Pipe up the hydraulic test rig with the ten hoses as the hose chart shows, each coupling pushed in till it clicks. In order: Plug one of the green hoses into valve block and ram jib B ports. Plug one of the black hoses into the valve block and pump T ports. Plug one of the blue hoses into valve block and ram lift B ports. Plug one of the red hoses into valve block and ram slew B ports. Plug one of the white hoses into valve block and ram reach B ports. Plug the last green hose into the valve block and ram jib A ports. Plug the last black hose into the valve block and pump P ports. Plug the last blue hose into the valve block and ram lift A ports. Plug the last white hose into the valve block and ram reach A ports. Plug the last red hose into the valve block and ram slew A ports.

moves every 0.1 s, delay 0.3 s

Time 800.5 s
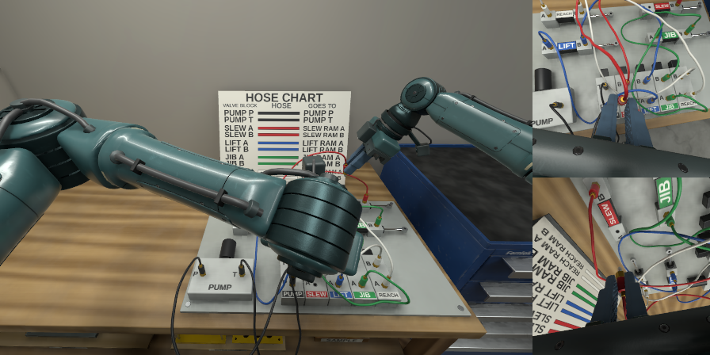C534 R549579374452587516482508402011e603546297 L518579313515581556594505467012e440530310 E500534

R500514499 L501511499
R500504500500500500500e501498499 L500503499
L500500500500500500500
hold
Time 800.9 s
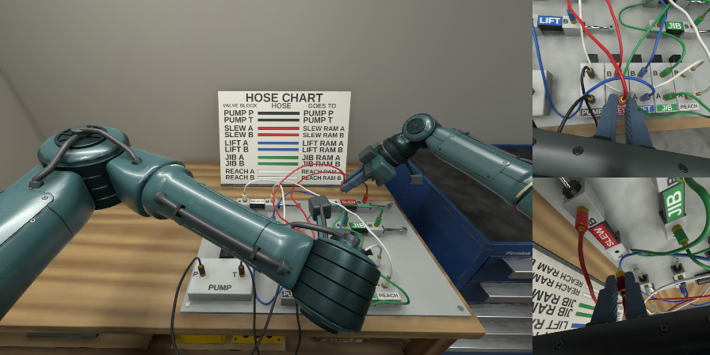C534 R550593375442580515475500403011e604555295 L523592311515580558597500475012e447538311 E500534

R500501500 L500501501
R498505501 L500506503
R495510502 L500511505
R495511502 L501512506
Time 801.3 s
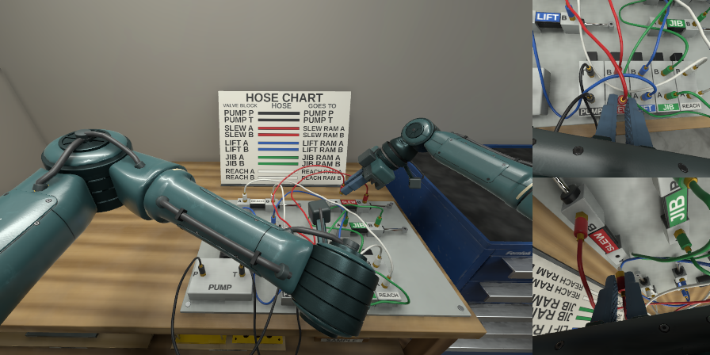C534 R550594375442580515475500403011e604554295 L523593311515580557597500475012e447538311 E500534

R497510502 L501511505
R499508501 L500509502
R500506500 L500506500
R500505500 L500505500
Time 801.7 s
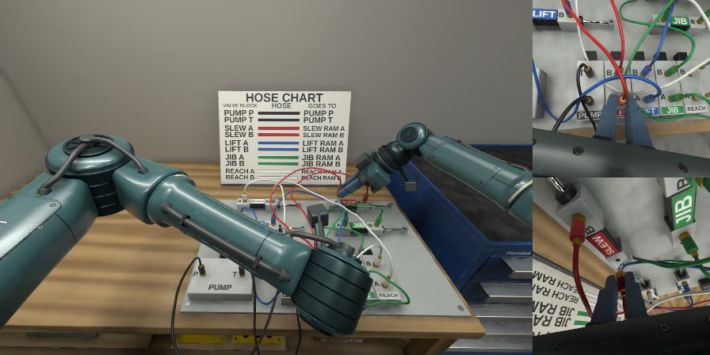C534 R548598376442580515475500403011e603556296 L523597313515580558597500475012e447541311 E500534

R500505500 L500506500
R500504500
hold
hold
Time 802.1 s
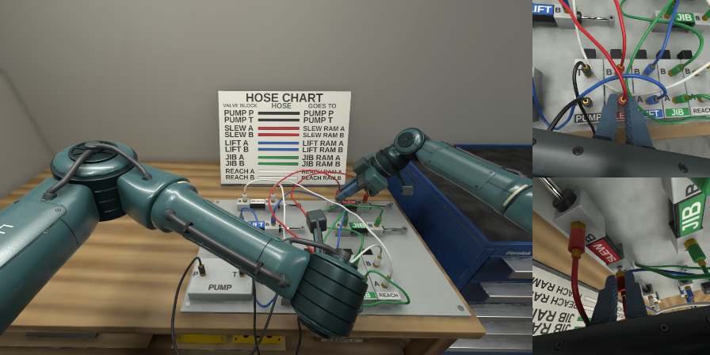C534 R548601376442580515475500403011e602557296 L523600314515580558597500474012e447543311 E500534

R500507500 L500507500
R500511500 L500512500e502502500
R500515500 L500515500
R500518500 L500517500
